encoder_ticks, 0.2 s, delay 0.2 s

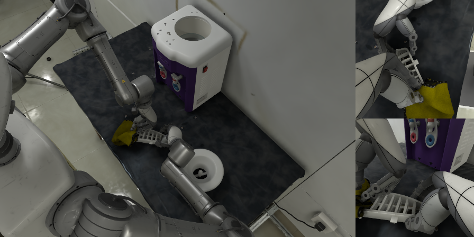R joints 33 48 -77 116 15 -31 86, 481 -27 29, -21 53 -82, 93 36 0, 40, tips 14 21 134, 25 79 135, 7 76 135, -11 72 131. L joints 91 35 -117 117 84 -41 46, 430 59 68, -51 38 -78, -41 69 60, 4, tips 15 -32 136, 25 -52 135, 9 -54 137, -11 -51 131. Torso joints 753. Base. Camera 100 -424 1088, 41 32 -85, 64 -77 1
2424,2593,1173,3363,2213,1692,3027,40,14,21,134,25,79,135,7,76,135,-11,72,131,3082,2445,719,3382,3003,1578,2572,4,15,-32,136,25,-52,135,9,-54,137,-11,-51,131,753,0,0,2048

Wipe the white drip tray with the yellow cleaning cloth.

2425,2594,1173,3365,2214,1691,3028,25,10,40,130,24,67,133,8,72,135,-11,69,131,3070,2441,715,3375,2986,1583,2577,0,18,-59,127,22,-42,131,6,-45,133,-11,-51,132,751,0,0,2048
